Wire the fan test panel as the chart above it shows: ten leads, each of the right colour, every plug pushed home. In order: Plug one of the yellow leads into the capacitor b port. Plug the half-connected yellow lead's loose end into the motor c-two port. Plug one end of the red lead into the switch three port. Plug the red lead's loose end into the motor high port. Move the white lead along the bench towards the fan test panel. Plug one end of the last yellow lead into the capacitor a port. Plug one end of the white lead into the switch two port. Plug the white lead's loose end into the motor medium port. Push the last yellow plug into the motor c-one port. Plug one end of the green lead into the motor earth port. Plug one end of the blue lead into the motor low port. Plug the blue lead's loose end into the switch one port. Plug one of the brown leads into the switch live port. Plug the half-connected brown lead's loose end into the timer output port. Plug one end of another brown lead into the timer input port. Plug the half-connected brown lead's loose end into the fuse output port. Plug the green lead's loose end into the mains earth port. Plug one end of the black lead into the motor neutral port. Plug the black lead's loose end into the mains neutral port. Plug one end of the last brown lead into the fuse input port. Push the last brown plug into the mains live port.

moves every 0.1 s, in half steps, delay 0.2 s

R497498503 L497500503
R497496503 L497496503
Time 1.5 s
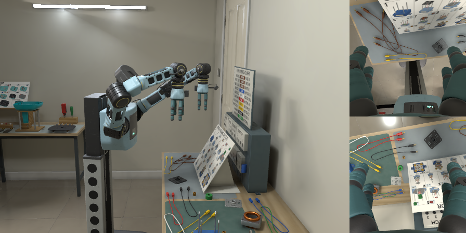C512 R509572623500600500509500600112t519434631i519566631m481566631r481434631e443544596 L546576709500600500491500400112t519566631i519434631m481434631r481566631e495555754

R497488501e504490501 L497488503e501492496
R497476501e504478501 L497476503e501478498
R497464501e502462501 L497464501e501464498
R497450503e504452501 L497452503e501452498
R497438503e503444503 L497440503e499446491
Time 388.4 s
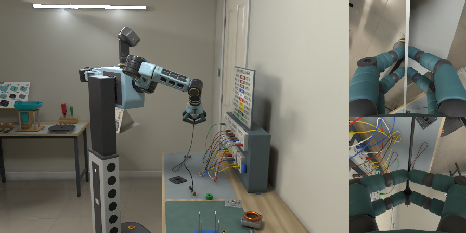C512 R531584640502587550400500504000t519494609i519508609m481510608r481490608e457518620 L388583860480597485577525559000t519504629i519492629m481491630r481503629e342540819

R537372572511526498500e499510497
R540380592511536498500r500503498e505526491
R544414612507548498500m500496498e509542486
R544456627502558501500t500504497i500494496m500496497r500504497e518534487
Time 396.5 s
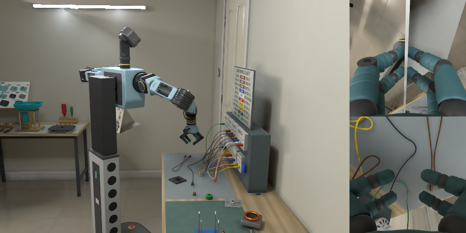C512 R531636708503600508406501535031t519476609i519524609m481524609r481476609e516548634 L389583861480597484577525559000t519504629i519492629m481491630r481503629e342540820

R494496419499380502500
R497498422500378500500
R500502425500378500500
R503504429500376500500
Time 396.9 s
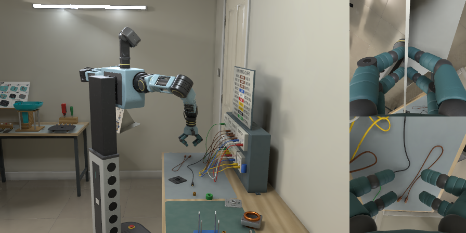C512 R529635695498600508405500470031t519476609i519524609m481524609r481476609e513533632 L389583861480597484577525559000t519504629i519492629m481491630r481503629e342540820

R505506429500376500500
R506508432500376500500
R505510434500378500500
R505514436500378500500
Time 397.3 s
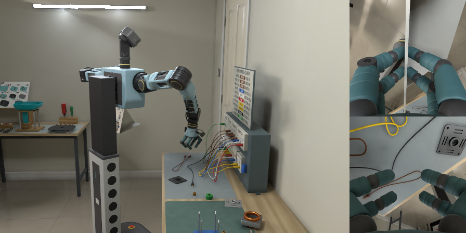C512 R529636684493600505444500417031t519476609i519524609m481524609r481476609e512526632 L389583861480597485577525559000t519504629i519492629m481491630r481503629e342540820

R503516435500378500500
R502520437500378500500
R500522436500378500500
R500528436500378500500
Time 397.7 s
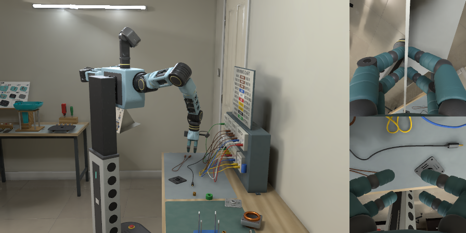C512 R530638674492600500508500400031t519476609i519524609m481524609r481476609e512523633 L389583861480597485577525559000t519504629i519492629m481491630r481503629e342540820

R498532435500380500500
R501540434500382500500
R500548432500384500500
R502558432500388500500
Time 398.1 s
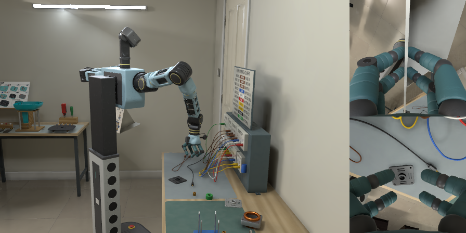C512 R531643664494600495568500427031t519476609i519524609m481524609r481476609e513523634 L389583861480597485577525559000t519504629i519492629m481491630r481503629e342540820

R501574441500402500500
R499586451498422499500
R499586468498450499500
R499574480
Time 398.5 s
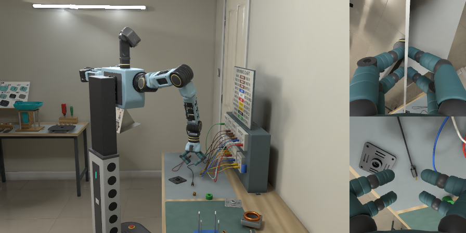C512 R531653654497600492597501477031t519476609i519524609m481524609r481476609e514530633 L389583861480597484577525559000t519504629i519492629m481491630r481503629e342540820

R499548491501490498500
R499526497
hold
hold
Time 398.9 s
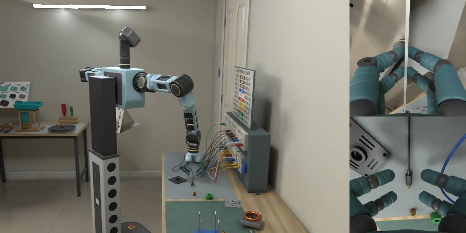C512 R531664651499600492600500494031t519476609i519524609m481524609r481476609e514539632 L389583860480597485577525559000t519504629i519492629m481491630r481503629e342540820

hold
hold
hold
R502514494t500505500i500495500m500495500r500505500
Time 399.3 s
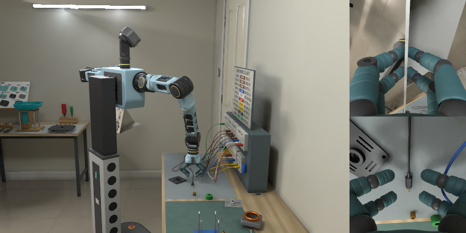C512 R531665651500600492600500494031t519476609i519524609m481524609r481476609e514539632 L389583860480597485577525559000t519504629i519492629m481491630r481503629e342540820

R505528493
R505544493t500505500i500495500m500495500r500505500
R504550495t500505500i500495500m500495500r500505500
R501544496t500501499i500498499m500498499r500502499
R500534496t500503498i500495497m500495497r500505497
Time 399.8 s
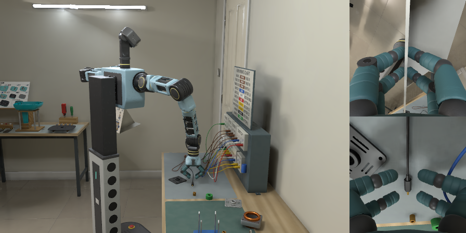C512 R532669651499600492600500493021t519482609i519519609m481519609r481481609e513545632 L389583861480597485577525559000t519504629i519492629m481491630r481503629e342540820

R499520497t500501499i500498499m500498499r500502499
Rt500504499i500496498m500495498r500505498
Rt500504501i500497501m500496501r500504501
Ri500497502
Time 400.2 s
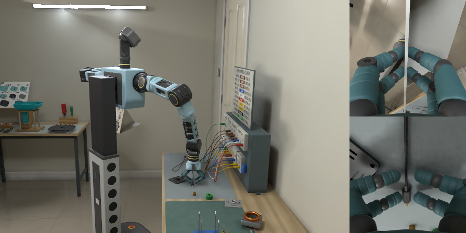C512 R532674650499600492600500494015t519484608i519515607m481515608r481485608e512550631 L389583860480597485577525559000t519504629i519492629m481491630r481503629e342540820

Rt500504501i500497502m500497502r500503502
Rt500504500i500496501m500496501r500504501
Rt500505500i500495500m500498500r500499500
Rt500505500i500495500m500501500r500498500
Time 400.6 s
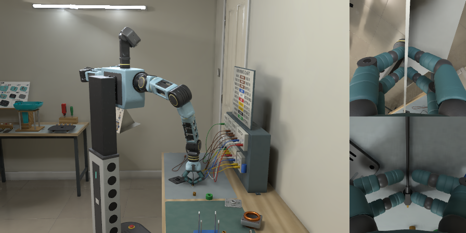C512 R532674650500600492600500494007t519489609i519512609m481511609r481489609e512550631 L389583860480597485577525559000t519504629i519492629m481491630r481503629e342540820

Rt500505500i500495500
Rt500505500i500495500
Rt500505500i500495500
Rt500501499i500498499
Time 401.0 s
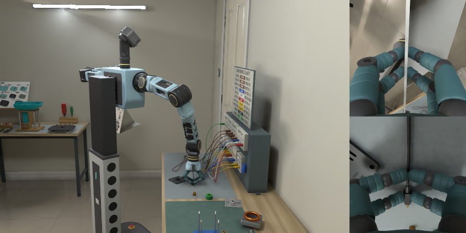C512 R532674650500600492600500494000t519494610i519508610m481512609r481488609e512550631 L389583861480597485577525559000t519504629i519492629m481491630r481503629e342540820

Rt500503497i500495496m500495498r500505498
Rt500506495i500491493m500491495r500508495
Rt500507494i500489492m500490494r500510494
Rt500506496i500491494m500494496r500506496
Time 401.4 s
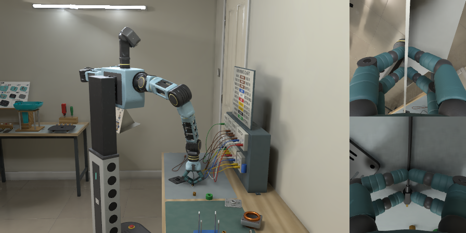C512 R532674650500600492600500494000t519494610i519508610m481510609r481489608e512549631 L389583861480597485577525559000t519504629i519492629m481491630r481503629e342540820

hold
Rt500506495i500490493m500493495r500507495
Rr500508495
Rt500507494i500489492m500492494r500508494
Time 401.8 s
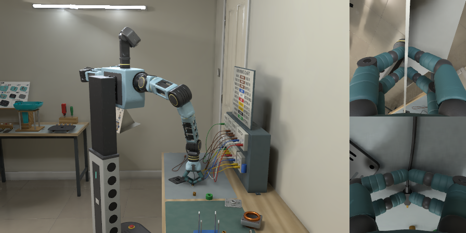C512 R532674650500600492600500494000t519495609i519507610m481509608r481490608e512550631 L389583861480597485577525559000t519504629i519492629m481491630r481503629e342540820

hold
Re505500504
R501496498t500507495
R501482498
R501458498500504500500
R502426501500510500500e493434489 Le499500502
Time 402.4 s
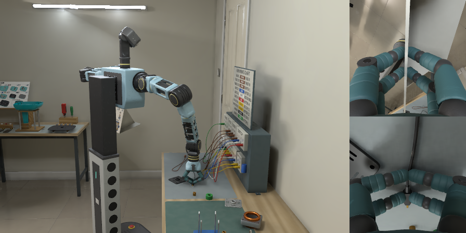C512 R532674650500600492600500494000t519495609i519507609m481509608r481490608e513549632 L389583860480597485577525559000t519504629i519492629m481491630r481503629e342540820

R502396505500522500500e486410486
R504370512500536500500e472394483
R506358519499554502500
R511364534501572503500
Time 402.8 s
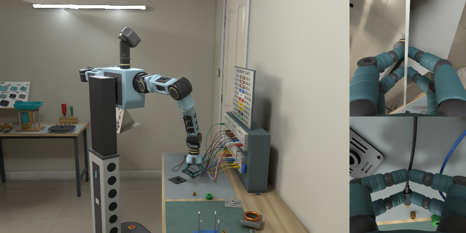C512 R533659651499600492599499484000t519495609i519507610m481509608r481490608e511536630 L389583860480597485577525559000t519504629i519492629m481491630r481503629e342540819

R515380546501588503500
R519400558502602501500
R521414563500610500500
R522426566500614500500
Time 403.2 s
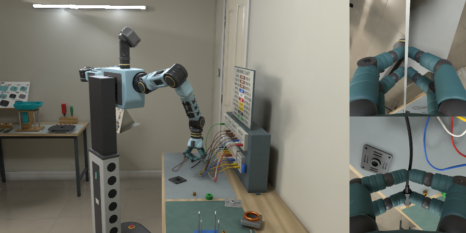C512 R535639658496600493583500444000t519495609i519507610m481509608r481490608e506523629 L389583860480597485577525559000t519504629i519492629m481491630r481503629e342540819

R521436570501618503500
R517444568501620503500
R515448569502620501500
R513452569500620500500
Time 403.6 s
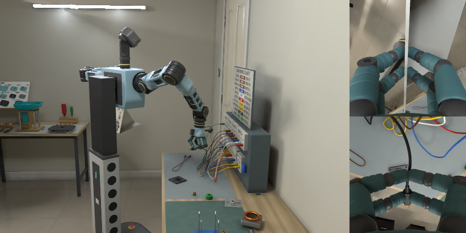C512 R538628669493600497533500406000t519495609i519507610m481509608r481490608e504522628 L389583861480597485577525559000t519504629i519492629m481491630r481503629e342540819

R510456570500620500500e504518495
R506460570500620500500
R503462572500620500500
R501466573500620500500
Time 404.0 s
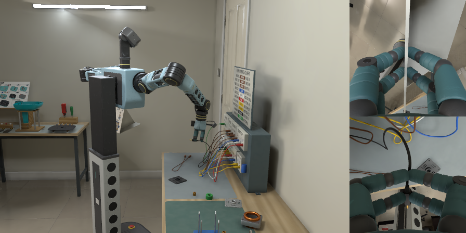C512 R540621680492600502468500405000t519495609i519507610m481509608r481490608e505524628 L389583861480597485577525559000t519504629i519492629m481491630r481503629e342539819

R499468577500622500500
R496472580501622498500
R495474583499622497500
R494476585498622499500
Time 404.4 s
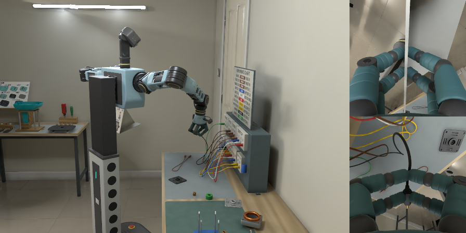C512 R540616692496600506416500445000t519495609i519507610m481509608r481490608e508528629 L389583861480597485577525559000t519504629i519492629m481491630r481503629e342539819

R492478589500622500500
R494480592500624500500
R494484596500622500500
R497484601500622500500
